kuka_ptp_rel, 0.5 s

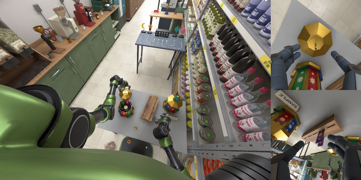R joints -37 -31 122 -57 -64 -76, 385 -125 211, 50 15 -85, -67 70 -27, 62, tips 0 -40 145, 12 39 147, -12 39 147. L joints 15 20 64 40 -73 95, 620 294 125, 8 3 -100, 49 -87 1, 80, tips 0 49 146, 12 -48 146, -12 -48 147. Torso joints 813. Base. Camera 100 20 1006, 52 15 -84, 27 -96 0

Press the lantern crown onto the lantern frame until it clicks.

R: PTP_REL {A1 -0.05, A2 -0.03, A3 0.02, A4 -0.03, A5 -0.03, A6 0.04}
R: GRIP(62.4)
L: PTP_REL {A1 -0.67, A2 1.54, A3 -4.69, A4 -2.01, A5 7.06, A6 8.98}
L: GRIP(80.5)
